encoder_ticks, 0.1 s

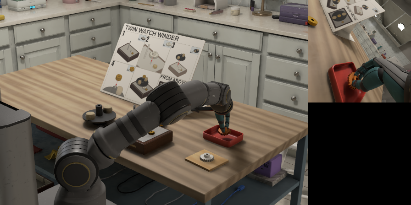R joints -137 -54 -123 79 -41 25 -12, 663 -10 47, 19 -1 -98, 89 41 17, 10, tips 13 28 105, 19 51 105, 5 51 105. Torso joints 476. Base. Camera -614 -857 732, 69 62 -37, 67 -74 0
492,1437,654,2942,1578,2334,1910,10,13,28,105,19,51,105,5,51,105,476,0,0,2048

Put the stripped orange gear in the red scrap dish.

451,1385,649,2857,1589,2432,1890,0,14,41,100,18,43,102,5,46,103,476,0,0,2048
